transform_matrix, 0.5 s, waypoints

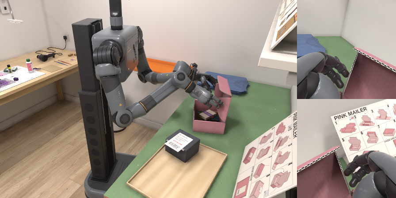R 585 -70 173, 63 45 -64, 58 -82 0, 53, tips 16 15 123, 28 91 122, 6 78 125, -13 40 66. L 582 73 172, 64 -42 -64, -56 -83 -1, 52, tips 16 -16 124, 28 -90 122, 6 -78 125, -13 -41 66. Base. Camera 461 -1123 741, -18 86 -49, 98 21 1
right matrix: 0.524 0.578 0.625 0.585 0.367 -0.816 0.447 -0.070 0.769 -0.004 -0.640 0.173; gripper: 0.053; thumb: 0.016 0.015 0.123; index: 0.028 0.091 0.122; middle: 0.006 0.078 0.125; ring: -0.013 0.040 0.066
left matrix: 0.529 -0.561 0.637 0.582 -0.368 -0.828 -0.423 0.073 0.765 -0.010 -0.644 0.172; gripper: 0.052; thumb: 0.016 -0.016 0.124; index: 0.028 -0.090 0.122; middle: 0.006 -0.078 0.125; ring: -0.013 -0.041 0.066
base: 0.000 0.000 0.000

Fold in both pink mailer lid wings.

right matrix: 0.521 0.584 0.623 0.575 0.371 -0.812 0.451 -0.083 0.769 -0.004 -0.639 0.174; gripper: 0.047; thumb: 0.017 0.015 0.123; index: 0.026 0.077 0.125; ring: -0.013 0.040 0.067
left matrix: 0.528 -0.563 0.636 0.572 -0.367 -0.827 -0.426 0.086 0.765 -0.008 -0.643 0.173; gripper: 0.046; thumb: 0.016 -0.015 0.124; index: 0.026 -0.075 0.125; ring: -0.013 -0.040 0.066
base: 0.000 0.000 0.001
